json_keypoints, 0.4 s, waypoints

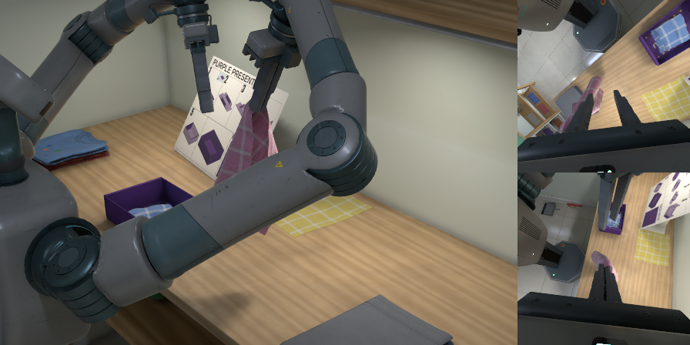R 513 -104 1225, -5 44 -89, 100 5 -3, 2. L 499 53 1183, -7 -28 -96, 49 83 -27, 47. Base. Camera -381 -1306 1754, 54 73 -41, 79 -61 -3
{"right": {"points": [519.7, -157.3, 1332.6, 502.3, -104.5, 1225.7, 524.0, -103.3, 1224.9]}, "left": {"points": [506.7, 86.0, 1298.1, 515.3, 80.8, 1173.9, 482.5, 25.0, 1192.2]}, "base": [0.0, 0.0, 0.000]}

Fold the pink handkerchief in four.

{"right": {"points": [513.5, -144.9, 1344.2, 501.8, -103.0, 1232.0, 521.8, -103.3, 1231.5]}, "left": {"points": [520.9, 117.5, 1280.4, 508.5, 104.6, 1156.5, 490.8, 41.8, 1185.3]}, "base": [0.0, 0.1, 0.000]}
